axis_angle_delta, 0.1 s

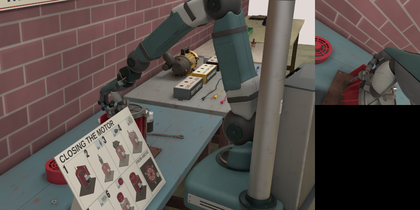R 558 -21 187, 0 0 -100, 100 -7 0, 2, tips 17 34 106, 20 58 108, 7 44 77. Base. Camera -331 1031 720, 52 -78 -34, -83 -56 2

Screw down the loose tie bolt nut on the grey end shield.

position: 0.0 0.0 -0.1; rotation: 0.70 0.00 0.72 0.1; gripper: 0.1; thumb: 0.3 -0.1 0.0; index: -0.1 0.1 0.0; middle: 0.0 0.0 -0.1
base: 0.0 0.0 0.0
